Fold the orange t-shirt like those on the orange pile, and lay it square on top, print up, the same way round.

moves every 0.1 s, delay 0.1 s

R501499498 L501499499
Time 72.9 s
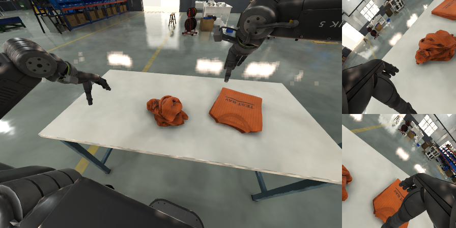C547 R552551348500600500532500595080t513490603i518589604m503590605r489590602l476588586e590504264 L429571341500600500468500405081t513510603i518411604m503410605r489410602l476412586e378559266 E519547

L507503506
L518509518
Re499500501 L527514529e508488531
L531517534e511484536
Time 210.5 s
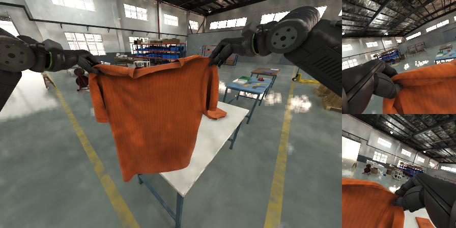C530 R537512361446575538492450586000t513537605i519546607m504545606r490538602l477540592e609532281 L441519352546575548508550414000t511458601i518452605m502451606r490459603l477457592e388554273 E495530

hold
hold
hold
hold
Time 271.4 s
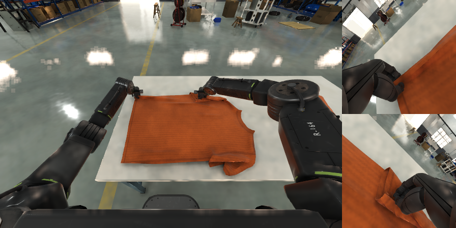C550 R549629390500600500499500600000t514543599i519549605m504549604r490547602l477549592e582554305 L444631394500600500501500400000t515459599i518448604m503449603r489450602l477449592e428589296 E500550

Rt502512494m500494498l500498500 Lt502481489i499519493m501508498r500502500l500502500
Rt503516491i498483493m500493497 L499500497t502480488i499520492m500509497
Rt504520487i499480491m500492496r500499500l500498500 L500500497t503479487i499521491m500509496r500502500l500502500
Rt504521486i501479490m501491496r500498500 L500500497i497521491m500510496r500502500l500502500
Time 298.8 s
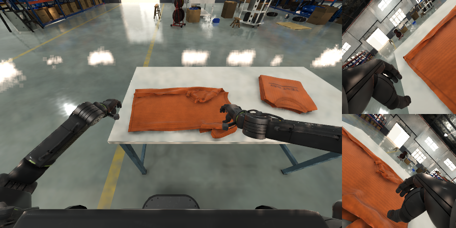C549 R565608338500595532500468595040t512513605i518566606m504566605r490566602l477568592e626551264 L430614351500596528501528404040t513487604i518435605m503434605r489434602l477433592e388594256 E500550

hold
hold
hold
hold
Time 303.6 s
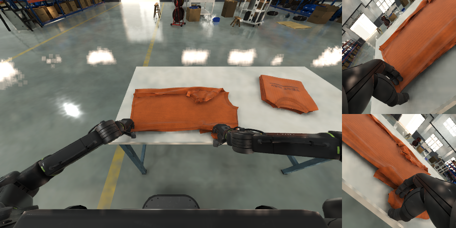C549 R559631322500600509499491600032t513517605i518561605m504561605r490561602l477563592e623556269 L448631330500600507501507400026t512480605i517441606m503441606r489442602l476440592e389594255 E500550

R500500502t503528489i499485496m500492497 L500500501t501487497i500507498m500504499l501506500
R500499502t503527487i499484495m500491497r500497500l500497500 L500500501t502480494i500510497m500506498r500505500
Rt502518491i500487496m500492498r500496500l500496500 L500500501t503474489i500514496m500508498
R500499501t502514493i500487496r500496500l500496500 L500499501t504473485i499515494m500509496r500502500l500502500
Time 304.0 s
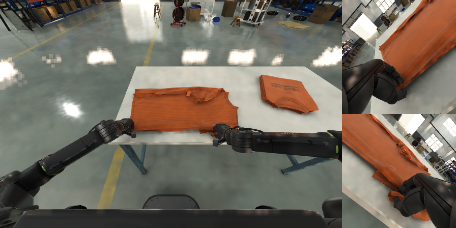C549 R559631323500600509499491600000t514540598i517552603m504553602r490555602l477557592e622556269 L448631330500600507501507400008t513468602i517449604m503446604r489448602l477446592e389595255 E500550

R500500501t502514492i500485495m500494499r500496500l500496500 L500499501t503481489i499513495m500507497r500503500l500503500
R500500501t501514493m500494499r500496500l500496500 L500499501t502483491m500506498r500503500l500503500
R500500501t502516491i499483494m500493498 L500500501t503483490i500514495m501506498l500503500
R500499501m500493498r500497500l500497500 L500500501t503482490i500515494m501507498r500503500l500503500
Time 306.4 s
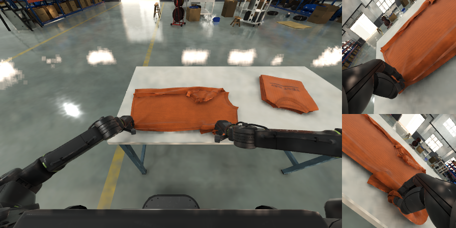C549 R560626325500600509499491600000t514540600i516552606m504549605r490544602l477545592e624554267 L448628332500600507501507400000t516458601i519450606m503458603r489458603l477457592e389594257 E500550

R501488498m500489495 L500492500
hold
R500498499 Lm501506497
hold
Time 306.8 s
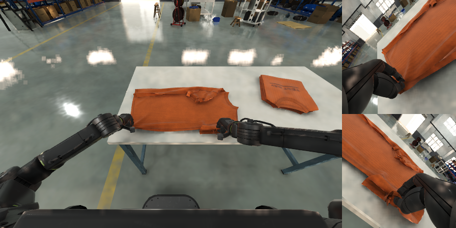C549 R561621324500600508499492600000t514540601i516552606m503549605r490544602l477545592e625553265 L448625333500600507500507400000t516458601i519450606m503458603r489459603l477457592e389593258 E500550

Rl500499500 Li497525489
hold
R500498499 L499499499t502474483r500501500
R502489500 L499497500l500501500e500496504
R505479500 L499494501t502474482m501506497e498493506
R507471501501500500500 L499491502501499501500t502474482i497526488e497491507
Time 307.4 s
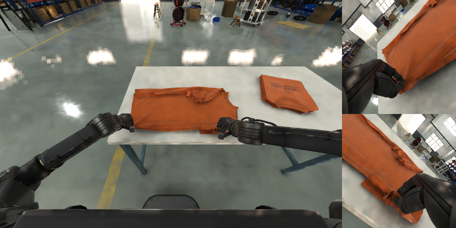C549 R561619324500600508499492600000t514540601i516552606m503549605r490544602l477544592e625553264 L447625333500600507500507400000t516458601i519450607m503458603r489460603l477458592e389593258 E500550

R508469501 L499490502e497491507
R507469503 L499491503e497491507
R506471504 L499492503501500500500t502473482e497491506
R506473508502500500500 L498491505e497491506
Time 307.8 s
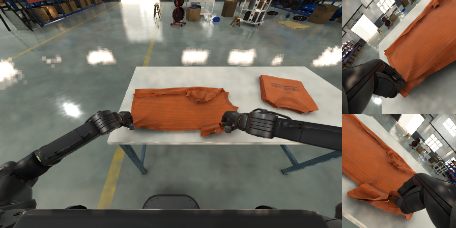C549 R563609325500600509499491600000t514540601i516552606m503549605r490544602l477544592e627550259 L447622334499600508501508400000t516458601i519450607m504458603r489460603l477458592e388590261 E500550

R505476511503500500500 L498491506502500500500m501507496r500501500e497492505
R504478514504500500500 L498491506502500500500l500501500e499494505
R504479516r500499500 L498491507503500500500t502473481e500496504
R504479518504500499500 L498492507
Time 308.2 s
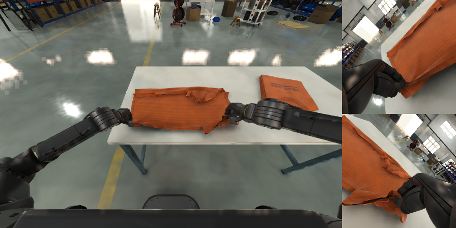C549 R565600330500599512499488599000t514540601i516552606m503549605r490544602l477544592e627548257 L447618336499600510501510400000t517458601i519450607m506458604r489461603l476459592e387587262 E500550

R503480518504500500500 L498492508502500500500
R503482519504501500500 L499492508502500500500
R503483520504501500500 L499492509503500500500
R503486521504500500500 L498493510
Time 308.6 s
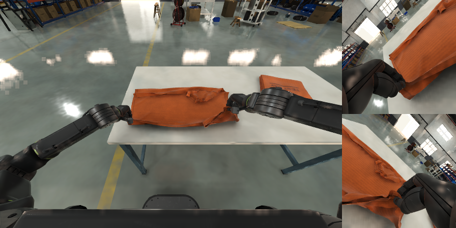C549 R567594337500599516500484599000t514541601i516552606m503549605r490543602l477544592e627546259 L446616340499599512501512401000t517458601i519450607m506458604r489461603l476459592e387586264 E500550

R502489523505500500500 L498494511502500500500
R502492524505500500500 L498494512
R502495526505500500500 L499495512502500500500
R501496526505500500500e493494515 L499495513
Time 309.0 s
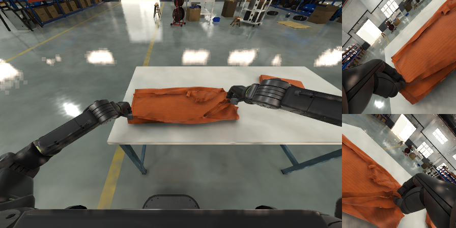C549 R567590345500598521500479598000t514541601i516552606m503549605r490543602l477544592e625545263 L445614344499599514501514401000t517458601i519450607m506458604r489461603l476459592e388586266 E500550

R501496526505500500500 L498495513502500500500
R502495526505500500500 L498494513502500500500
R502496524504500500500 L498495511
R501497517 L499496507
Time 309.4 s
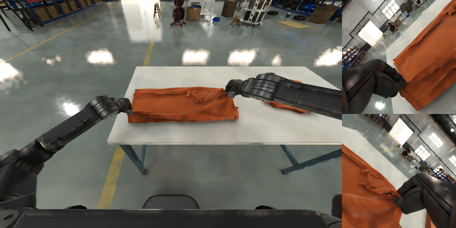C550 R568589355500597526499474597000t514541601i516552606m503549605r490543602l477544592e623543268 L445612349499599516501516401000t517458601i519450607m506458604r489461603l476459592e390586268 E500550

L499498503
hold
R500499498501500500500
R500499498
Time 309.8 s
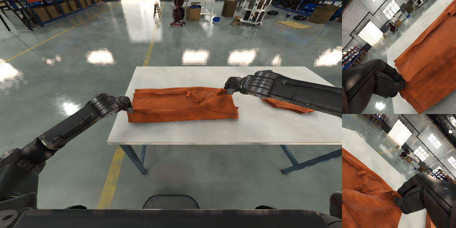C550 R568589359500596527500473596000t514541601i516552606m503549605r490543602l477544592e621543270 L445612350499599517501517401000t517458601i519450607m506458604r489461603l476459592e390586269 E500550

hold
hold
hold
hold
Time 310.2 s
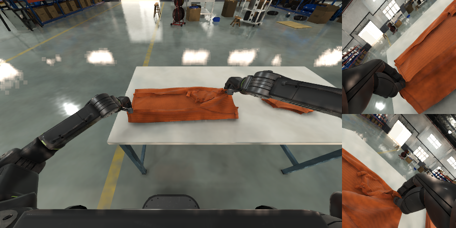C550 R568589359500596528500472596000t514541601i516552606m503549605r490543602l477544592e622543270 L445612350499599517501517401000t517458601i519450607m506458604r489461603l476459592e390586269 E500550

hold
hold
hold
hold
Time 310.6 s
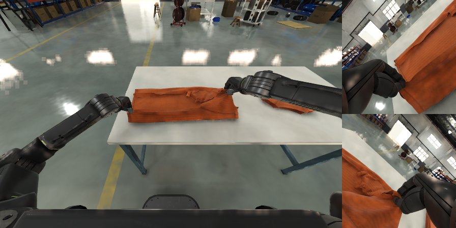C550 R568589359500596528500472596000t514541601i516552606m503549605r490543602l477544592e622543270 L445612350499599517501517401000t517458601i519450607m506458604r489461603l476459592e390586269 E500550

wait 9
R500502509502500500500 L500501504
R500505518503500500500 L500502508501500500500
R500508526504500500500 L499503511
R500509527504500499500 L499503512501500499500
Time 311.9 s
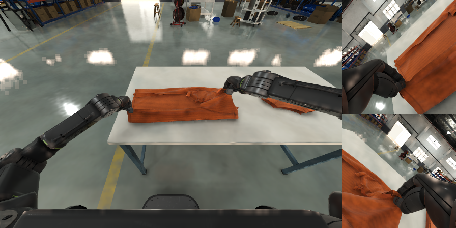C549 R568590362499596529500471596000t514541601i516552606m503549605r490543602l477544592e621543272 L445612352499599517501517401000t517458601i519450607m506458604r489461603l476459592e391587270 E500550

R500509527505500499500 L499503511
R501508526505500500500 L499502511
R501509526505500500500e489504516 L499503511
R501510525505500500500e488504517 L499503511
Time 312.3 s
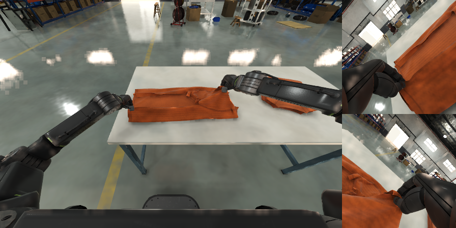C550 R568593372500594534499466594000t514541601i516552606m503549605r490543602l477544592e617545278 L444614356500598517501517402000t517458601i519450607m506458604r489461603l476459592e392588271 E500550

R500513524505500500500 L499505511
R500515522504500500500 L499506510
R500518521504500500500 L499507509
R500519520504500500500 L499507509
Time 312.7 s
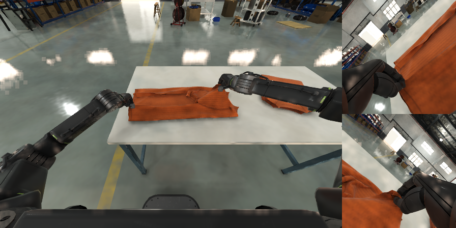C550 R568597381500592538499462592000t514541601i516552606m503549605r490543602l477544592e613547283 L444615360500598517501517402000t517458601i519450607m506458604r489461603l476459592e394588273 E500550

R500520519504500500500 L499508510
R500521519504500500500 L499508510
R500521519504501500500 L499508509
R500519518504501500500 L499507508
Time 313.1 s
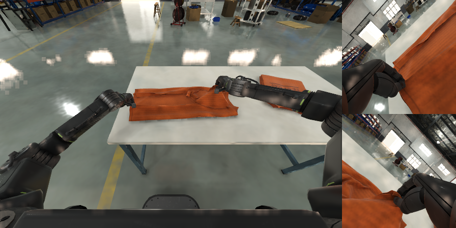C550 R568604388499591542499458591000t514541601i516552606m503549605r490543602l477544592e609552288 L444618364500598517501517402000t517458601i519450607m506458604r489461603l476459592e396589275 E500550

R500513512 L499505506
R500506505502500500500
hold
hold
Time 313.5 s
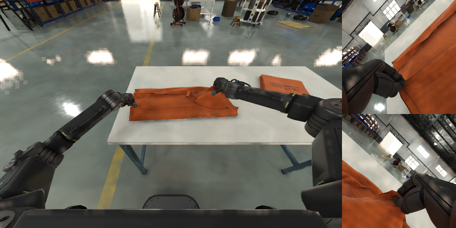C550 R568610393500589545500455589000t514541601i516552606m503549605r490543602l477544592e605557291 L443620367500598517501517402000t517458601i519450607m506458604r489461603l476459592e398590275 E500550

hold
hold
R501505503 L500503503
R502512505499500500500 L500506507498500500500
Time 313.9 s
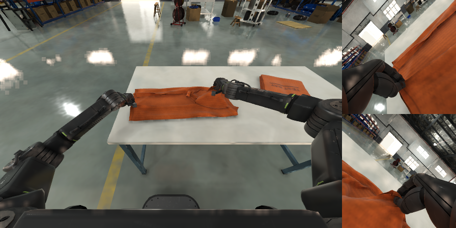C550 R568610394500589545499455589000t514541601i516552606m503549605r490543602l477544592e605557291 L444620367500598518501518402000t517458601i519450607m506458604r489461603l476459592e398590276 E500550

R503516507e489505509 L499509510
R503518506e489507509 L499509511497500500500
R503517505499500499500e490508507 L499509510497500500500
R502517504e491511505 L499508509497500500500
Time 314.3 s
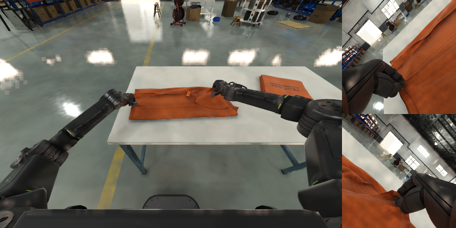C550 R570616396500590544499456590000t514541601i516552606m503549605r490543602l477544592e603559293 L443624370500599514501514401000t517458601i519450607m506458604r489461603l476459592e400591278 E500550

R503515503499500500500e491509506 L499507508498500500500
R503515502499500500500e492509505 L499507507498500500500
R502510500499500500500
L499502501
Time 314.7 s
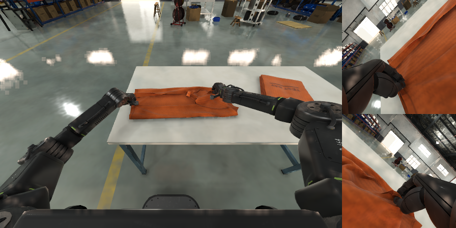C550 R570622398500590543499457590000t514541601i516552606m503549605r490543602l477544592e600562294 L443627373500599511501511401000t517458601i519450607m506458604r489461603l476459592e403591280 E500550

hold
hold
hold
L500500499
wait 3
R499499503499500500500 L500499503499500500500t501474482
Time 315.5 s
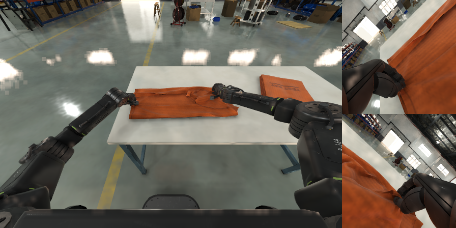C550 R571622397500591543499457591000t514541601i516552606m503549605r490543602l477544592e600563294 L443627374500599511501511401000t517458601i519450607m506458604r489461603l476459592e403591281 E500550

R499498506498500500500t502517491i501481493m501492496r500502500l499502500 L500498506498500500500t499481489i497521491m498506497r500498500l500498500
R499498509497500500500t499497501i501494498m501501499r500507500l499508501 L500498509497500500500t497501499i498507496m498496500r500493500l499490501
R499497510497500500500t498488504i501498499m501501500l500506500 L500498511497500500500t495510503i498504498m499495501r500490501l501494500
R500496510t497480504i499505499m501507500r500510500l500511500 L500497511t496518503i499498498m499488501r500490500l500489500
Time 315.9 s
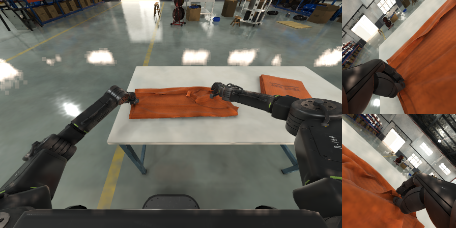C550 R570622400500592540499460592000t515539601i518552606m503550605r490547602l476549592e598562296 L443627376500600508501508400000t517458601i518449606m504457603r489457602l476454592e405590283 E500550

R500496510t498486503i500502500m500503500r500504500l500504500 L500496512t495516504i500501499m499492502r500495499l501496499
R499494509t499489501i500506500m500506500r500508500l500507500 L500494511t497515501i500494500m499490501r500493499l500494500
R497491507t500492500i500508500m500508500r500509500l500509500 L501492511t499511500i500490500m500490500r500489500l500492500
R495486502500499500500i500507500m500507500r500509500 L502487511501500500500i500490500l500491500e507491510
